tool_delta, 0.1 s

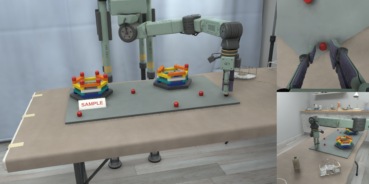R 360 427 1120, 0 100 0, 43 0 90, 34. Base. Camera 470, -2 36 93, 100 4 0

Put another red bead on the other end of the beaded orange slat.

R499501511500500500466 B500500500
